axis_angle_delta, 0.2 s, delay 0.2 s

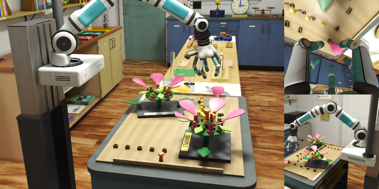R 707 243 182, 18 13 -98, 37 91 19, 75, tips 0 -46 146, 43 -14 146, 26 37 146, -27 37 146, -43 -14 147. Base. Camera 770 -1396 634, -23 92 -33, 97 23 -3

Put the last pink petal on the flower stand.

position: 4.4 5.2 -5.1; rotation: 0.24 0.21 0.95 17.6; gripper: 7.5; thumb: 0.0 0.1 0.0; index: 0.0 0.0 0.0; middle: 0.0 -0.1 0.0; ring: 0.0 0.0 0.0; little: 0.1 0.0 0.0
base: 0.0 0.0 0.0
